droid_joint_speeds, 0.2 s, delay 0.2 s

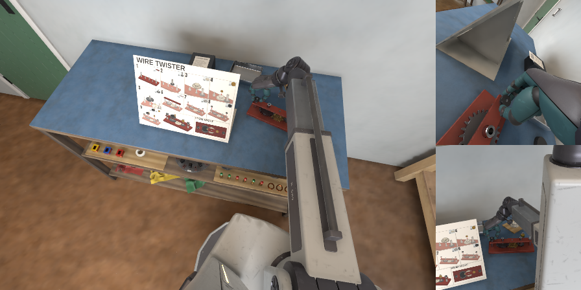R joints -27 83 193 36 -74 -82, 616 407 919, 2 0 -100, -18 98 -1, 18, tips 16 31 122, 24 65 123, 6 63 122, -8 29 70, -16 30 61. Torso joints 703. Base. Head 34 63. Camera 6 208 1663, 37 26 -89, 57 -82 0

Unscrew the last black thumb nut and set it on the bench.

[-0.17, 0.04, 0.199, -0.49, -1.11, -1.69, 0.96, -0.009, -0.058, 0.021, 0.006, 0.033, 0.007, 0.001, 0.020, 0.013, 0.000, 0.002, 0.015, 0.000, 0.000, 0.000, 0.000, 0.000, 0.000, 0.00, 0.00, 0.00]
